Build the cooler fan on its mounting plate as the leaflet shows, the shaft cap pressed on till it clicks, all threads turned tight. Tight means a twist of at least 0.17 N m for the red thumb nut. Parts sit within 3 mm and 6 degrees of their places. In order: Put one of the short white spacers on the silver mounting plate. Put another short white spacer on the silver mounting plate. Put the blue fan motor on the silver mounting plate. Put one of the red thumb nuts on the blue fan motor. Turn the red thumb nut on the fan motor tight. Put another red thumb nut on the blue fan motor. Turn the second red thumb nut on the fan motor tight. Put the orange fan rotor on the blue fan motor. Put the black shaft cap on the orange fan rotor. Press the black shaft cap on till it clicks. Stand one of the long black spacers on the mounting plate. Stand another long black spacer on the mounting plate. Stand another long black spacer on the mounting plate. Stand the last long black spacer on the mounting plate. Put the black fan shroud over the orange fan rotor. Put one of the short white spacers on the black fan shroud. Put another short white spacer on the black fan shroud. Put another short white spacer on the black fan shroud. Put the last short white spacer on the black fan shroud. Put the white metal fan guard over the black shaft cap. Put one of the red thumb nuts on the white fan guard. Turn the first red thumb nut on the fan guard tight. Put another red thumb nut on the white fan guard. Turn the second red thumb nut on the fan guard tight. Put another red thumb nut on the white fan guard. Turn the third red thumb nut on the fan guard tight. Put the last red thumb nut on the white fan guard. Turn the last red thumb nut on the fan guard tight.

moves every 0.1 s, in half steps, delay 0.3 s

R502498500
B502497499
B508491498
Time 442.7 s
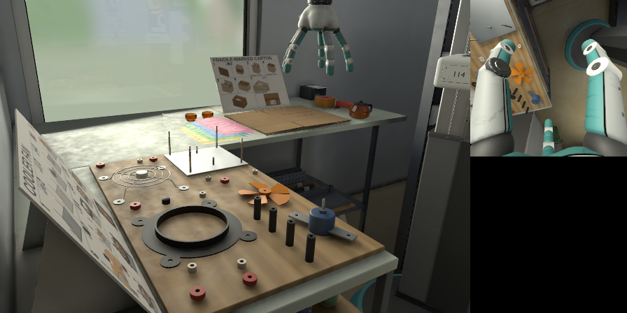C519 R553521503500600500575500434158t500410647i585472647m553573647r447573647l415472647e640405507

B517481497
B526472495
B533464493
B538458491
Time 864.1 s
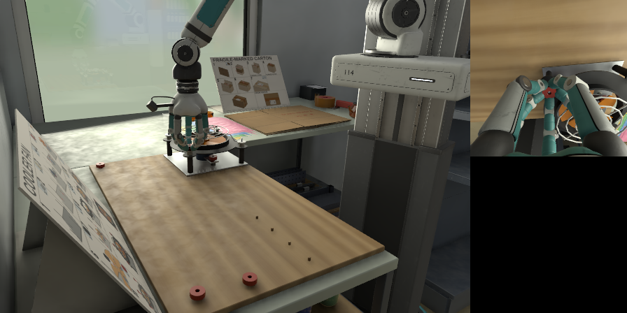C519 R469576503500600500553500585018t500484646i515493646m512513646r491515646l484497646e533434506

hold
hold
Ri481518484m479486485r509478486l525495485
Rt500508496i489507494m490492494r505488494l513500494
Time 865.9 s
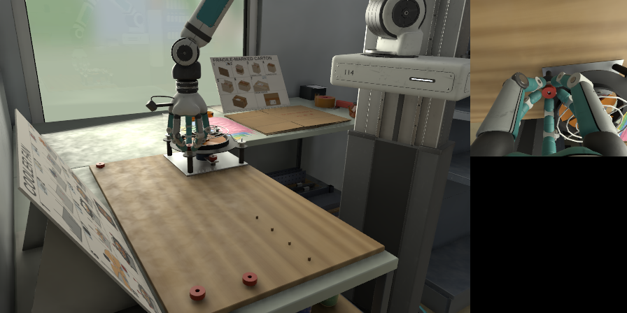C519 R469576503500600500541500591029t500478647i521492647m514518647r487519646l479494646e533434506

R502498500500466500500
hold
hold
Rt500503500i497501500m498497500r502498500l503501500
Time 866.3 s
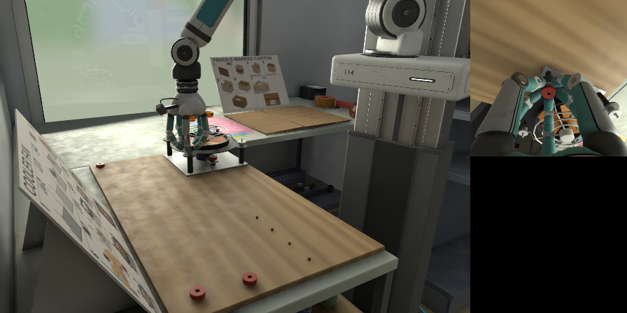C519 R469576503500600500496500600029t500478646i521493647m513518647r486518646l479494646e533434506

Rt500504500i495502500m497496500r503496500l504501500
Rt500504500i495502500m497496500l504501500
Rt500504500i495502500m497496500r504496500l505501500
Rt500504501i499500500m499500500r503498500l500500499
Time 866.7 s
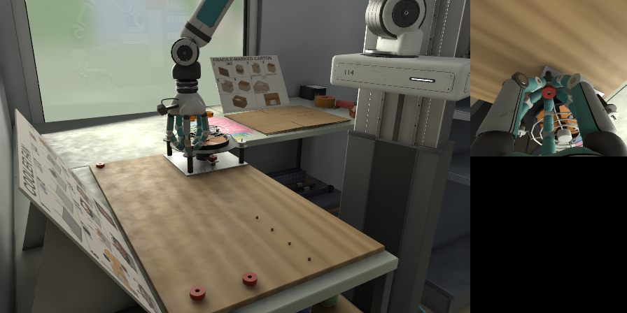C519 R469576503500600500496500600025t500480646i519494647m512516647r487517647l481494647e533434506

Rt500501500i497501499m498498499r502498499l502501499
Rt500506496i489504493m493490493r508491493l511504494
Rt500512492i480507488m487482488r513484488l520506489
Rt500516489i476508483m484479483r516480483l524508484
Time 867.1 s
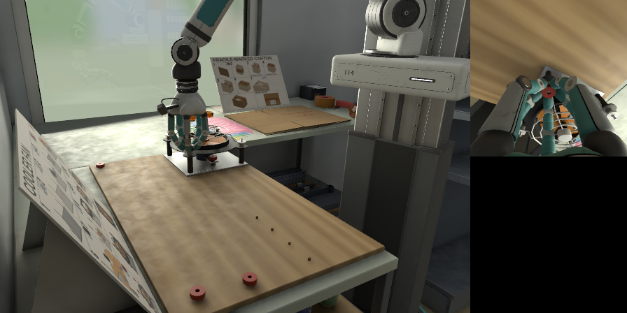C519 R469576503500600500496500600021t500483648i517494648m511515648r488515648l481494647e533434506

Rt500515491i476507484r516481484l523508485
R502498500500506502500t500510495i483504491m489486490r512487490l516507491
R502496500500516502500
R502496500498522500500m488486490
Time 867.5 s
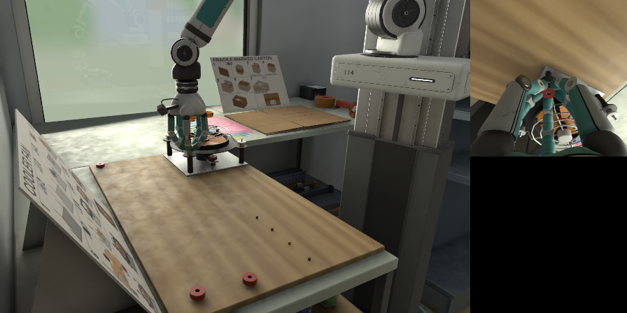C519 R469576503500600500496500600018t500484645i515496646m511513646r488513646l484494646e533434506

R502498500498524500500t500510494i483505490m487487490
R502498500500524500500
R502498500502524500500t500512493i481507488m484486488r511483489l518505489
R502498500500524500500t500514492i479509486m482485486r511481487l520505488
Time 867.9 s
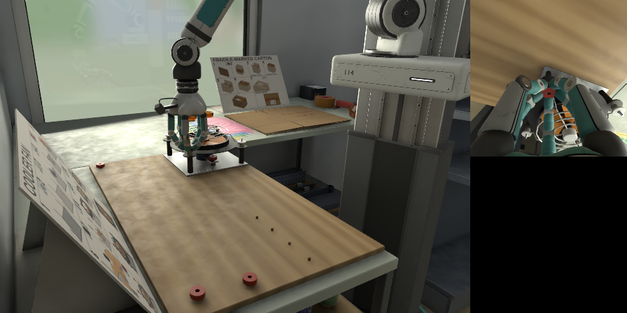C519 R469576503500600500510500599018t500484646i515494647m512512647r490515646l483495646e533434506

R502498500500524500500t500516491i478510484m480484484r511478485l523504486
R502498500500526500500i478511485m479484484l523503486
R502498500500526500500i479512485m478485484r510477485l523502486
R502496500500526500500m477486485r509476485l523500487
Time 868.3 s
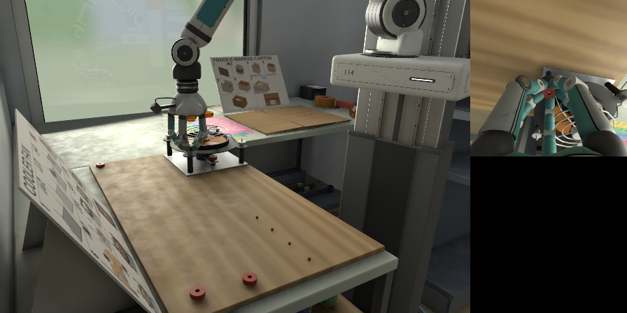C519 R469576503500600500525500597018t500484646i514493646m513511646r492516646l483497646e533434506

R504496501500524500500i481513486r508475485l524499486
R504496501500524500500i482515486m476488485r507475485l524498486
R504496501500526500500m475489485r506474485l525497486
R504496501500520500500i483517486m474490485l525496485
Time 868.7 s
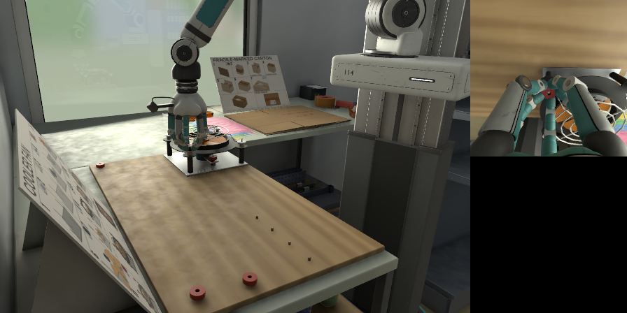C519 R469576503500600500544500590018t500484646i513492646m514509646r493517646l483498646e533434506

hold
R504496499500504502500i484518486m473491484r505473484l526494485
hold
Rt501515490i484519486r504472484l526493485
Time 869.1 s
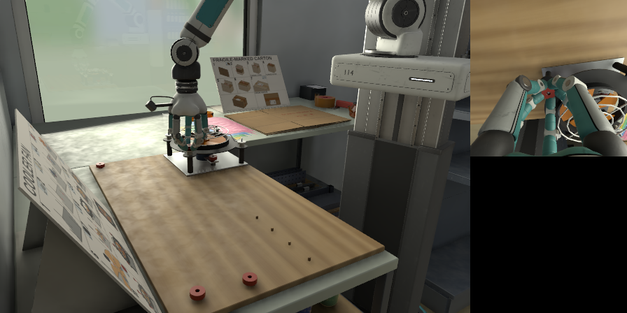C519 R469576503500600500554500584018t500484646i513492646m514510646r493517646l483498646e533434506

Rt501515490i485520486m472491484r503472484l526493485
Rt500508496i491508494m486494493r505486493l513500494
Rt500500501i499498500m501499500r502500500l500503500
Ri500498500r501501500l499503500
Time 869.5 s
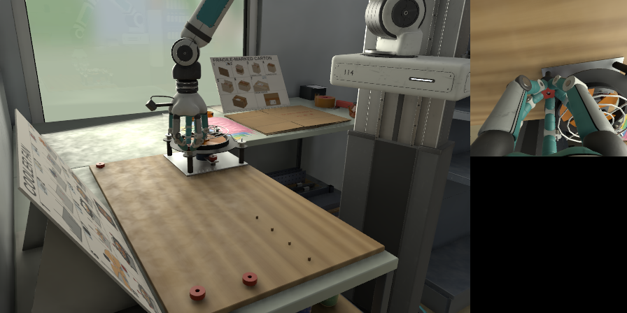C519 R468576503500600500555500584018t500484645i513494646m512511646r491516646l483493646e533434506

R504498499500502500500t500500499m500500499l499502499
Rt500499499i500500499m499501499r499500499
Ri500500499m499501499r499500499l499501499
Rt500497500i503499499m501503500r497502499l497500500
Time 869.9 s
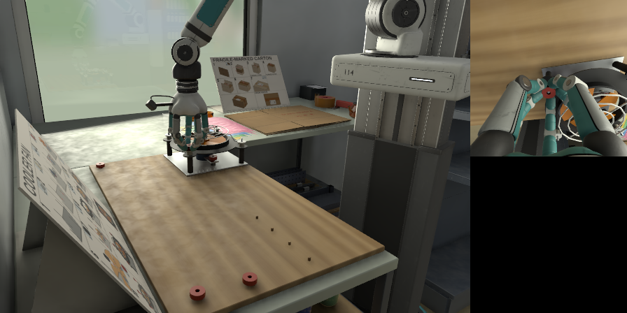C519 R469576503500600500555500583022t500483647i515491647m516511647r492518647l481496647e533434506

hold
Rm500503500
Rm500501500r500501500
Ri503501501m499502500r499499501l500499500
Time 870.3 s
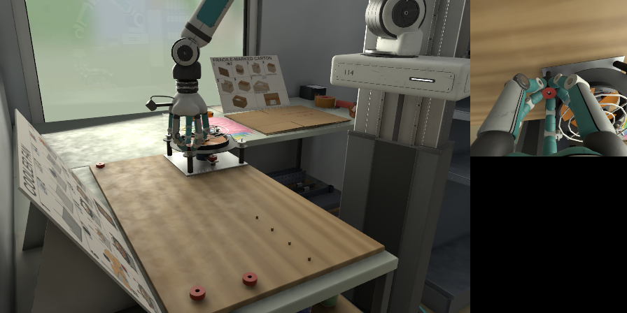C519 R469576503500600500556500583026t500480646i517491646m516514646r490520646l479496646e533434506

Rt500499500i503502501m498503500l500498500
Rr498498500
Rt500499500m498502500l500498500
Ri501501500r499499500
R502492500
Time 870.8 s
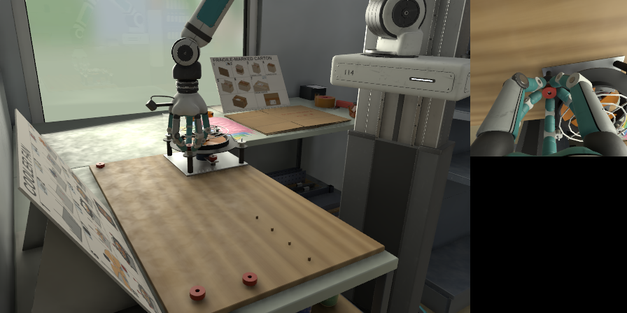C519 R469576503500600500555500583028t500479646i519491646m515516646r489520647l479495646e533434506

R502480500
R506468491500496500500t500496500i503499500m502503500r498502500l497499500
R512458476500488500500
R518462452500480500500m501502500
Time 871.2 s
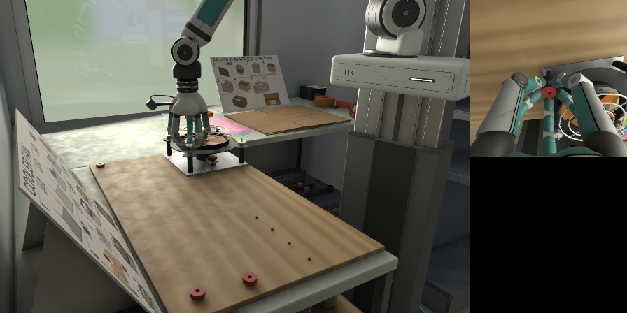C519 R469574503500600500555500583028t500478646i521493646m513518646r487518647l479493646e534433506

R523478431500470500500
R529494418500464500500i501500500
R530500414500462500500
R530504416500464500500
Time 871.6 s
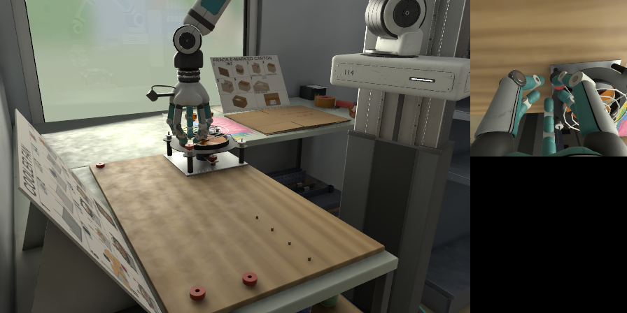C519 R472568493500600500543500590035t500474646i523492646m515520646r485520647l476492646e538428502

R530504416498464500500
R530504416498462500500
R528504415500462500500
R530504416500464500500
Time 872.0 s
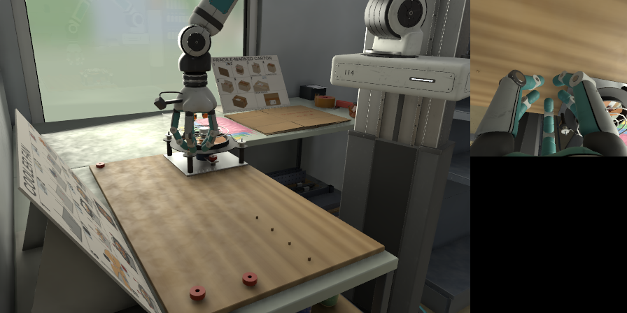C519 R478569475500600500517500599035t500474646i524492646m515520646r485520647l476492646e541427492

R528504415498464500500
R527504417498462500500
R527504417500462500500
R530504416500464500500
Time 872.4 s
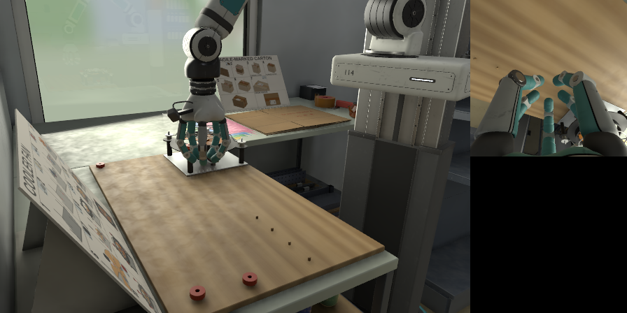C519 R484570456500600500489500599035t500474646i524492646m515520646r485520647l476492646e543428483

R530504416498464500500
R529504418498462500500
R527504417498462500500
R527504417500464500500
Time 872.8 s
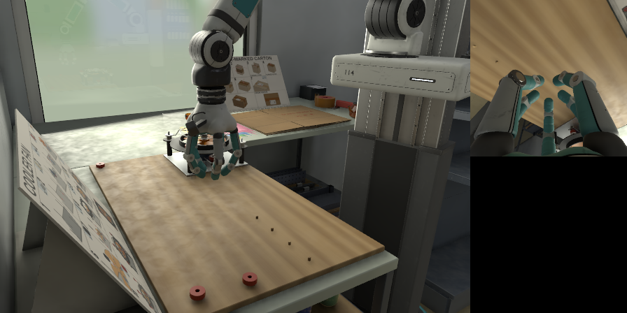C519 R490571438500600500462499593035t500474646i524492646m515520646r485520647l476492646e546431474

R528504415500464500500
R528504415498464500500
R527504417498464500500
R527502417498462500500
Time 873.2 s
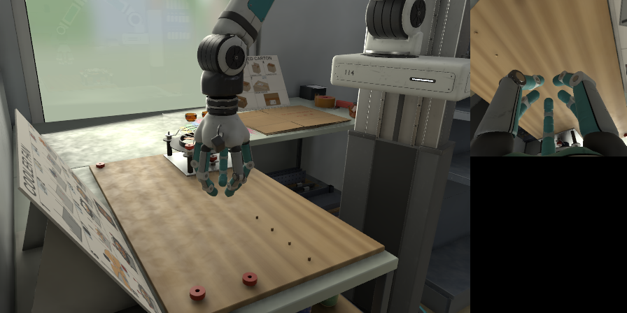C519 R496572420500600501438499579035t500474646i524492646m515520646r485520647l476492646e549434464

R527504417500462500500
R527506417500464500500
R527506419498464500500
R524508429498468500500
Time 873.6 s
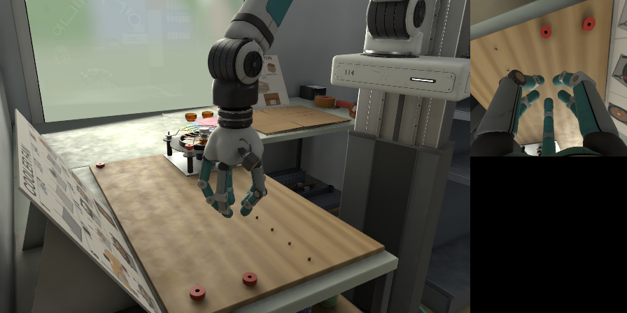C519 R502574401500600501419499559035t500474646i524492646m515520646r485520647l476492646e552440455

R519510442498474500500
R512514461498482500500
R505516485
R502514500
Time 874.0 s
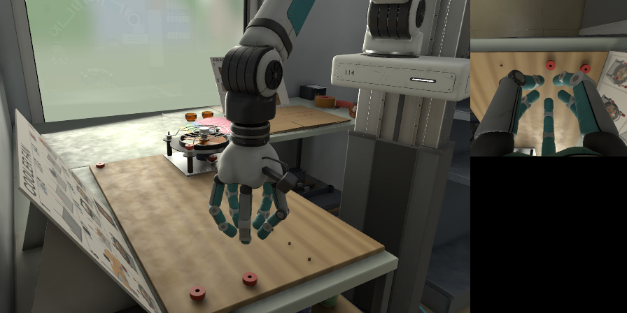C519 R508576385500600500407500538035t500474646i524492646m515520646r485520647l476492646e555447447

R499506504500500500500
hold
hold
hold
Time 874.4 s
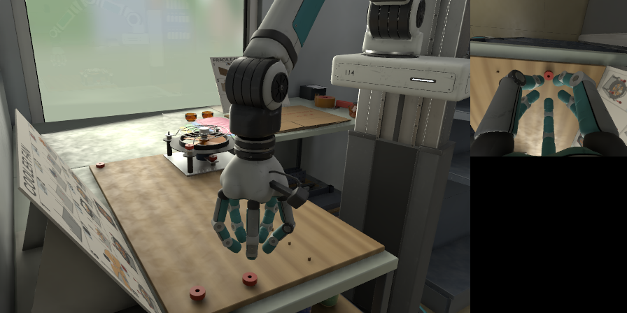C519 R508579383500600500406500535035t500474646i524492646m515520646r485520647l476492646e555450446

hold
hold
R499498506
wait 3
R500508502
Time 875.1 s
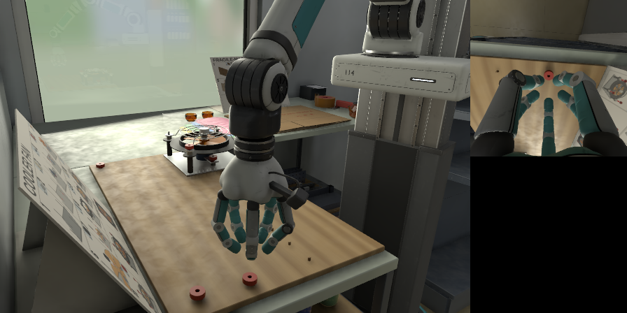C519 R508579384500600500406500534035t500474646i524492646m515520646r485520647l476492646e555450446

R500522502
R499544504
R499556504
R499552504
R500540502
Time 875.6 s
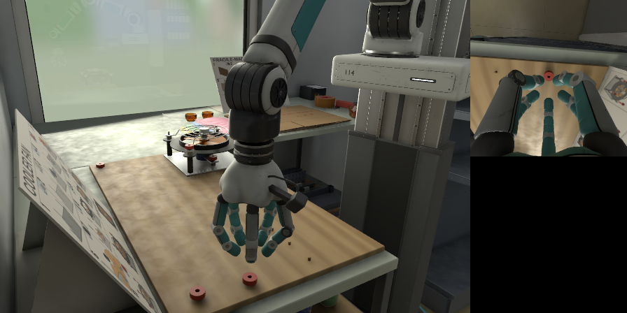C519 R508583384500600500406500534035t500474646i524492646m515520646r485520647l476492646e554453445

R500528502
R501520504
R500508502
R500502502
